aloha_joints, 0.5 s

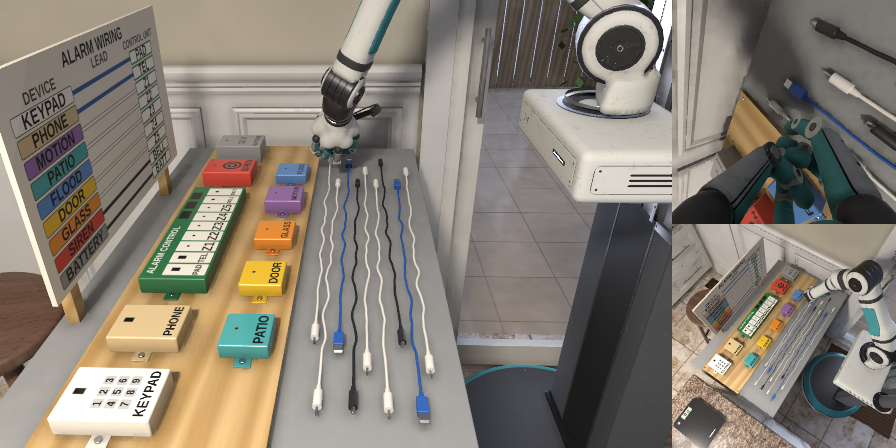R joints 18 40 115 -85 32 -6, 537 -290 893, 13 -60 -79, 44 75 -50, 16, tips 0 30 92, 14 -4 147, 1 -3 127, -8 11 147, 16 6 109. Torso joints 734. Base. Camera 472 915 1377, 4 -87 -49, -100 -4 -1
[0.305, 0.707, 2.004, -1.478, 0.565, -0.109, 0.10, 0.000, 0.030, 0.092, 0.014, -0.004, 0.147, 0.001, -0.003, 0.127, -0.008, 0.011, 0.147, 0.016, 0.006, 0.109, 0.734, 0.000, 0.000, 0.000]

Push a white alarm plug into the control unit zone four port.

[0.312, 0.724, 1.991, -1.487, 0.562, -0.106, 0.13, 0.000, 0.028, 0.100, 0.014, -0.004, 0.147, -0.008, -0.011, 0.114, -0.008, 0.012, 0.147, 0.021, 0.006, 0.098, 0.734, 0.000, 0.000, 0.000]
